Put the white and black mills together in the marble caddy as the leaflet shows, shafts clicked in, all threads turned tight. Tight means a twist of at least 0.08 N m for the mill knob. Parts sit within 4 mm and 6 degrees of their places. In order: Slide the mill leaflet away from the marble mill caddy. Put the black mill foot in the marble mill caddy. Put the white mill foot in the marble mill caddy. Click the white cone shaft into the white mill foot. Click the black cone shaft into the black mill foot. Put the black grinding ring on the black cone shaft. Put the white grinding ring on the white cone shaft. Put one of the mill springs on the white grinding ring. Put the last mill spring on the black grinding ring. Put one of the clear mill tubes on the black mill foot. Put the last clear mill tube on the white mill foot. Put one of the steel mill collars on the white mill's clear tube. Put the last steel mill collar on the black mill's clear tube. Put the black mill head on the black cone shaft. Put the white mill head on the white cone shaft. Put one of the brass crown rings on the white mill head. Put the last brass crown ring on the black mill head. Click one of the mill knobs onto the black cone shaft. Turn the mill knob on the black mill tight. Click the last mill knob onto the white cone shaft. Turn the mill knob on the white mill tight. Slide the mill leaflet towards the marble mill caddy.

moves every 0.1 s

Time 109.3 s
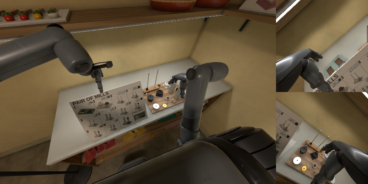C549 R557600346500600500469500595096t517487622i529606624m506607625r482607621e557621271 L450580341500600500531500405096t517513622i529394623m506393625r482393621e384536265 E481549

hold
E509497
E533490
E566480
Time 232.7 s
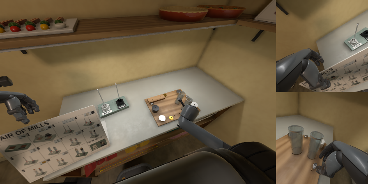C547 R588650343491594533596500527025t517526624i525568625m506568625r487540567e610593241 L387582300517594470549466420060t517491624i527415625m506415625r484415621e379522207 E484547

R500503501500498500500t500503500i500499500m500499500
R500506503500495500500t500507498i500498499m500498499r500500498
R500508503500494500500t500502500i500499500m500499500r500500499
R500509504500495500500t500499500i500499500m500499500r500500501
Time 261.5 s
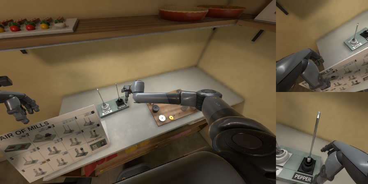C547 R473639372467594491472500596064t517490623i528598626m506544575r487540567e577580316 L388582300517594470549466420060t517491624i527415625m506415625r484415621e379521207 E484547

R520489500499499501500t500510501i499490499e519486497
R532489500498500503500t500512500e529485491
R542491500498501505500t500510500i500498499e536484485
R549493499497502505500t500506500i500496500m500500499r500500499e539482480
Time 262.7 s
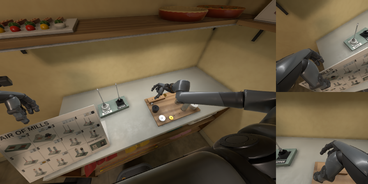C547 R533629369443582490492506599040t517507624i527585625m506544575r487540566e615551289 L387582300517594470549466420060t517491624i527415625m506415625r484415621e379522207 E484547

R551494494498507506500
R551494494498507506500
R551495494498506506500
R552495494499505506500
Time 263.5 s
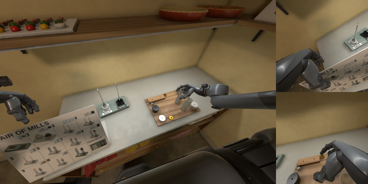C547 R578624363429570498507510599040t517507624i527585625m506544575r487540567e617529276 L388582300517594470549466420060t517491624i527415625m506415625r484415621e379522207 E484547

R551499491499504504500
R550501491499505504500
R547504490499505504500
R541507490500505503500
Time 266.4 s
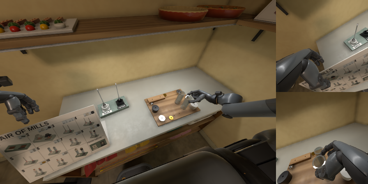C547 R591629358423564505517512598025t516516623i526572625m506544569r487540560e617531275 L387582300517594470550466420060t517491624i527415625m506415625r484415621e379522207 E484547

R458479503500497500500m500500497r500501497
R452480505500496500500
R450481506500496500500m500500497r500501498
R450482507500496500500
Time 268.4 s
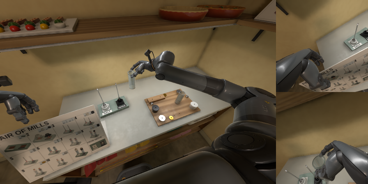C547 R490584371425564485491513599026t516516624i526572625m506545564r486542557e603565303 L387582300517594470550466420060t517491624i527415625m506415625r484415621e379521207 E484547

R453475500500497500500e467503531
R455477500500496500500e466502528
R461480500500497500500e469500523
R469485500501497500500
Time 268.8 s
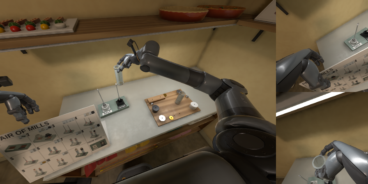C547 R469573371426565480485513598026t516516624i526572625m506545564r486542557e588566315 L388582300517594470550466420060t517491624i527415625m506415625r484415621e379521207 E484547

R477492500
R483501500500498501500
R489509500
R495517500
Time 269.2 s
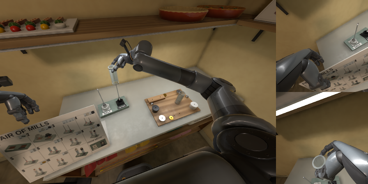C547 R462575371427564479482512598026t516516624i526572625m506545564r486542557e581567319 L388582300517594470549466420060t517491624i527415625m506415625r484415621e379522207 E484547

R500526500
R501534500
R501539500
R500543500
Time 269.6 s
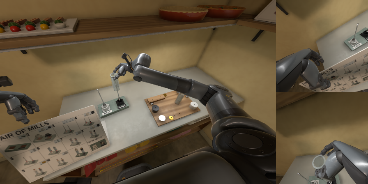C547 R462590371426564479482512598026t516516624i526572625m506545564r486542557e581574316 L387582300517594470549466420060t517491624i527415625m506415625r484415621e379522207 E484547

R500545500e500517492
R500545499
R501544500
R501542499
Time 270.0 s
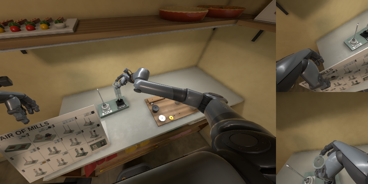C547 R462610371426564479482512598026t516516624i526572625m506545564r486542557e581582312 L387582300517594470550466420060t517491624i527415625m506415625r484415621e379521207 E484547

R500537499
R500526500
R500515500
R500506500500500499500
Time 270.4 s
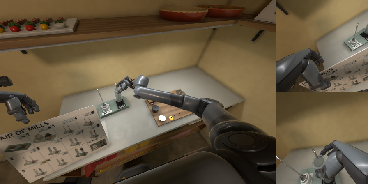C547 R462620371426564479482512598026t516516624i526572625m506545564r486542557e580588310 L387582300517594470550466420060t517491624i527415625m506415625r484415621e379521207 E484547

R501501500
hold
Rt504511499
hold
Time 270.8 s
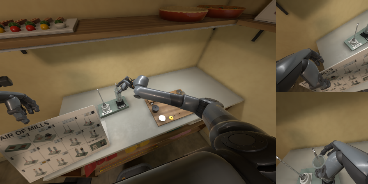C547 R462620371427564479482512598026t517516624i526572625m506545564r486542557e579588310 L387582300517594470549466420060t517491624i527415625m506415625r484415621e379522207 E484547

hold
R500500500
R499500501t501511499
R498501502
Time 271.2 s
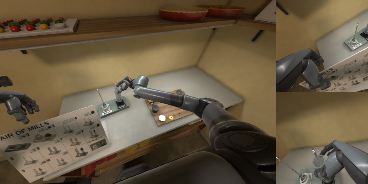C547 R462620371427564479483513598026t518516624i526572625m506545564r486542557e579588310 L387582300517594470549466420060t517491624i527415625m506415625r484415621e379522207 E484547

R499502501
R500502500
R500503500
R500503500
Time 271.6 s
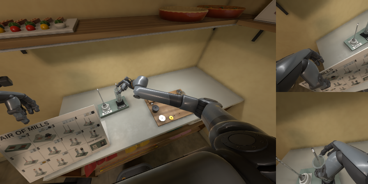C547 R462622372427565479483513598026t517516624i526572625m506545564r486542557e579588310 L387582300517594470549466420060t517491624i527415625m506415625r484415621e379522207 E484547

R500503499
R500503499
R500504500
R500505500
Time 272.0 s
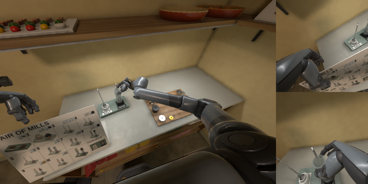C547 R462624372427564479483513598026t517516624i526572625m506545564r486542557e578589309 L387582300517594470549466420060t517491624i527415625m506415625r484415621e379522207 E484547

R500504500
R500503500
R500504500
R500499500
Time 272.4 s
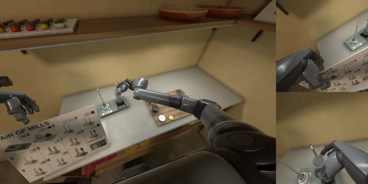C547 R462624372426564479482512598026t518516624i526572625m506545564r486542557e578590309 L387582300517594470550466420060t517491624i527415625m506415625r484415621e379522207 E484547

hold
hold
R500500500
hold
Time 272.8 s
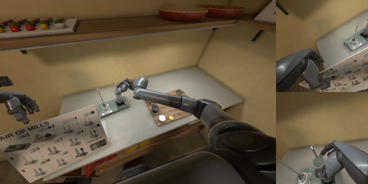C547 R462624372427564479483513598026t517516624i526572625m506545564r486542557e578590309 L387582300517594470549466420060t517491624i527415625m506415625r484415621e379522207 E484547

hold
R500499500t500506499i499495499
Rt501500500i500499500
Rt500499500i500501500
Rt500498500i500502500
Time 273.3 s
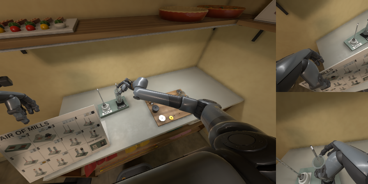C547 R462624372427564479483513598028t517514624i526573625m506545564r486542557e578590309 L387582300517594470549466420060t517491624i527415625m506415625r484415621e379522207 E484547

Rt500498500i500502500
Rt500497500i500503500
Rt500493500i501509500m500499504r500499504
Rt500495500m500499507r500499505
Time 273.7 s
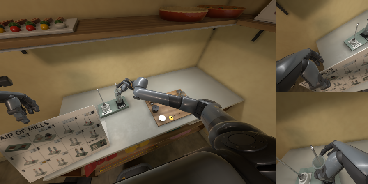C547 R462624372427564479483512598034t517511624i526578625m506545565r487542558e578590309 L387582300517594470549466420060t517491624i527415625m506415625r484415621e379522207 E484547

Rm500499507r500499505
Rt500504500i500496500m500500507r500499506
Rt500505500r500499505
Rt500505500
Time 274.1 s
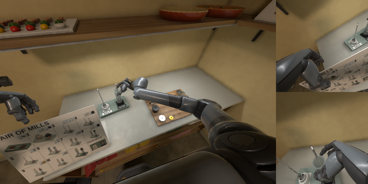C547 R462624372427564479483512598036t517510624i527581625m506544573r487540565e578590309 L387582300517594470549466420060t517491624i527415625m506415625r484415621e379522207 E484547

Rt500503500i500495500
Rt500502500i500495500
Rt500503500i500495500
Rt500504500i500495500
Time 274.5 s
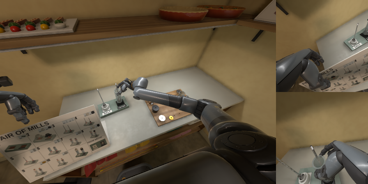C547 R462624372427564479483513598029t517514624i526574625m506544575r487540567e578590309 L387582300517594470549466420060t517491624i527415625m506415625r484415621e379522207 E484547

Rt500499500i500495500
Rt500503499i500497499
Rt500507499i499494498m500500498r500500498
Rt501513499i499491498m500500497r500500497
Rt501511499m500500497r500500497
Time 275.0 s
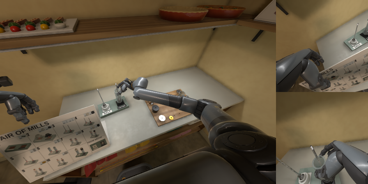C547 R462624372427564479483513598026t516515623i526572625m506544573r487540565e578590309 L387582300517594470549466420060t517491624i527415625m506415625r484415621e379522207 E484547

Rt501511499i499489498m500500497r500500497
Rm500500497r500500497
R500499500m500500497r500500497
R500497500
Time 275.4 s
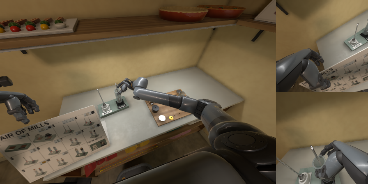C547 R462624372427564479483513598026t516516624i526572625m506544569r487540562e578590309 L387582300517594470549466420060t517491624i527415625m506415625r484415621e379522207 E484547

R501495500t502511499m500500497r500500497
R502496500
R503499500
R502501500m500500497r500501499
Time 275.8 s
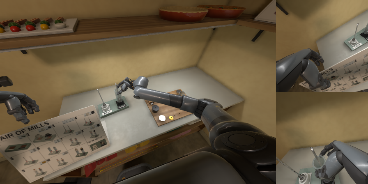C547 R463623372427565479483512598026t516516624i526572625m506544566r487540558e579589309 L387582300517594470549466420060t517491624i527415625m506415625r484415621e379522207 E484547

R501502500
R500503500
Rt502508499i499492498m500501499r500501499
R500501499t501503500i500497500m500500501r500500499
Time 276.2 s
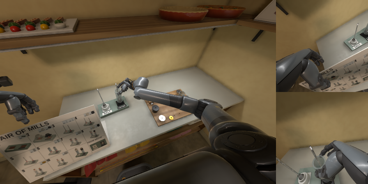C547 R463624372427564479483513598026t516516624i526572625m506544564r487542557e579589309 L387582300517594470549466420060t517491624i527415625m506415625r484415621e379522207 E484547

Rt500499500i500501500r500499500
R500500500t500499500i500501500r500499501
Rt500498500i500502500
Rt500498500i500502500
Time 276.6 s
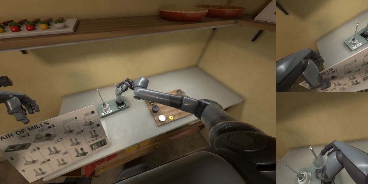C547 R463624372427564479483512598029t516514624i526574625m506544565r487541558e579590309 L387582300517594470549466420060t517491624i527415625m506415625r484415621e379522207 E484547

Rt500495500i501507500m500500502r500500501
Rt501494500i501509500m500500505r500500505
Rt501496500m500500506r500499506
Rm500500506r500499506
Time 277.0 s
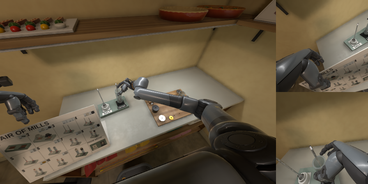C547 R463624372427564479483512598038t517508624i527583625m506544569r487540562e579590309 L387582300517594470549466420060t517491624i527415625m506415625r484415621e379522207 E484547

Rm500500505r500500504
hold
Rm500500502
Rr500500501
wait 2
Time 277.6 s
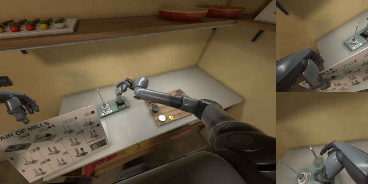C547 R463624372427564479483512598039t517508624i527583625m506544575r487540567e579590309 L387582300517594470549466420060t517491624i527415625m506415625r484415621e379522207 E484547

R504494501
R509488502
R515484504
R520484505
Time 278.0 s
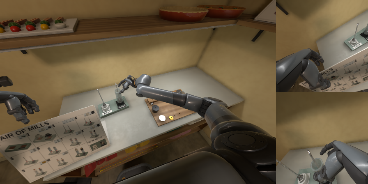C547 R466620373427564479483513598039t517508624i527583625m506544575r487540567e582587309 L388582300517594470549466420060t517491624i527415625m506415625r484415621e379522207 E484547

R530487506500498500500
R539492507500496500500t500499500i500502500
R547499507500495500500e532468493
R552503507500495500500
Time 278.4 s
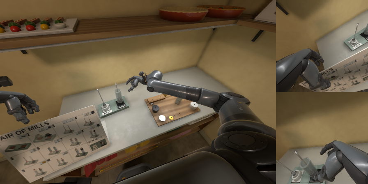C547 R485617376428565475477512597041t517507624i527585625m506544575r487540567e594576307 L388582300517594470549466420060t517491624i527415625m506415625r484415621e379522207 E484547

R554505507500496500500
R553505507500497500500
R552506506
R553507505500498499500
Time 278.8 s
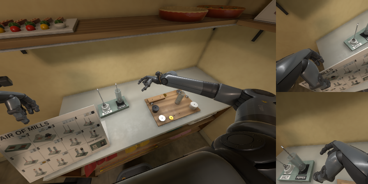C547 R506619378429565473474512596041t517507624i527585625m506544575r487540567e604566301 L387582300517594470549466420060t517491624i527415625m506415625r484415621e379522207 E484547

R553507504
R553506504
R553506504499499500500
R552505503500498500500
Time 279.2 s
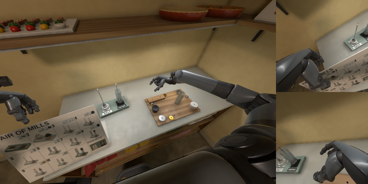C547 R532622381430565471472512595041t517507624i527585625m506544575r487540567e610564294 L387582300517594470549466420060t517491624i527415625m506415625r484415621e379522207 E484547

R552505502500498500500
R553504502500498500500e505500492
R553504502e503500496
R553504501500498499500
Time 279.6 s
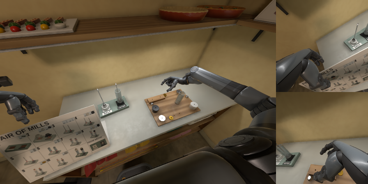C547 R556624381430565470470512595041t517507624i527585625m506544575r487540567e613565290 L387582300517594470549466420060t517491624i527415625m506415625r484415621e379522207 E484547

R553505500
R553505499499498500500
R552505499
R551506499500498500500
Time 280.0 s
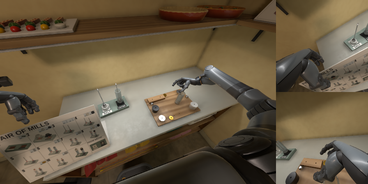C547 R576625381431565468468512594041t517507624i527585625m506544575r487540567e612568290 L387582300517594470549466420060t517491624i527415625m506415625r484415621e379522207 E484547

R546507498500498500500
R540507496
R527507496499500500500
R516506496
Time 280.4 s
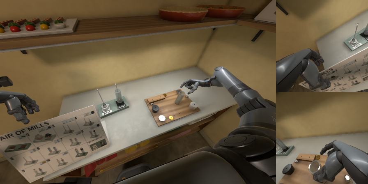C547 R594628380431564467467512593041t517507624i527585625m506544575r487540567e608571294 L387582300517594470550466420060t517491624i527415625m506415625r484415621e379522207 E484547

R507503498
R502501499
hold
hold
R495504498t500503500i500497500
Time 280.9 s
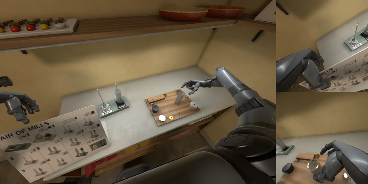C547 R596629380431564467467512593041t517507624i527585625m506544575r487540567e607571295 L387582300517594470550466420060t517491624i527415625m506415625r484415621e379522207 E484547

R490508496i500496500r500500499e504501496
R489510495t500501500i500498500r500501500e505500495
R489510495i500499500r500500501
R489509495500500500500t500504500i499495500m500500499r500500499
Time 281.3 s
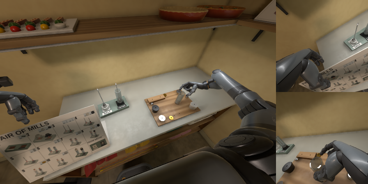C547 R591633378431564467466513593038t517509624i527582625m506544575r487541567e609571292 L388582300517594470549466420060t517491624i527415625m506415625r484415621e379522207 E484547

R491507496t500503500i500497500m500500501r500499500
R495505497t500503500i500495500
Rt500503500i500495500m500500501r500500501
R500501500t500503500i500495500
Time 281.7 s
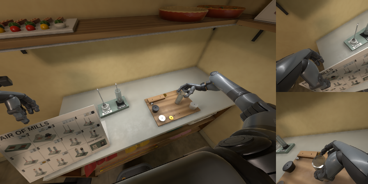C547 R589635376431564467466512593031t517513624i526577625m506544575r487540567e610572291 L387582300517594470549466420060t517491624i527415625m506415625r484415621e379522207 E484547

Rt500503500i500494500
R500500500t500504500i500495500
Rt500501500i500499500
Rt500505500i499496499m500500499r500500499
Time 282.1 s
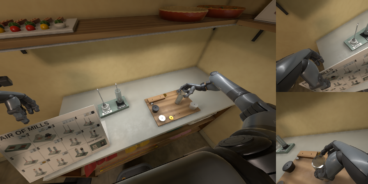C547 R589636376431564467466512593028t517514624i526573625m506544575r487540567e610572291 L387582300517594470549466420060t517491624i527415625m506415625r484415621e379522207 E484547

Rt500509499i499492498m500500497r500500497
R500498500t501511499i499489498
R500492500m500500497r500500497
R497484500t502512499i499488498m500500497r500500497
